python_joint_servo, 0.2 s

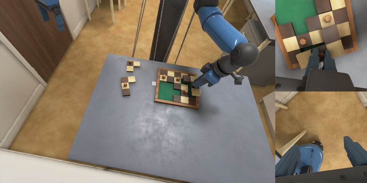R joints 19 7 109 0 -108 164, 471 -350 170, 14 -4 -99, -5 -100 4, 94. L joints 39 -9 107 12 -109 -129, 307 345 69, -2 -27 -96, -100 4 1, 14. Torso joints 826. Base. Camera 780 282 580, -46 -23 -86, -54 84 6
right.servo_j([0.334, 0.117, 1.911, 0.006, -1.881, 2.862])
right.gripper.move(0.094)
left.servo_j([0.688, -0.158, 1.868, 0.212, -1.895, -2.248])
left.gripper.move(0.014)
torso.move(0.826)
base.move(0.000, 0.000, 0.000)

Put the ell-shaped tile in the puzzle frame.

left.servo_j([0.672, -0.160, 1.825, 0.199, -1.862, -2.312])
left.gripper.move(0.000)
base.move(0.000, 0.000, -0.001)
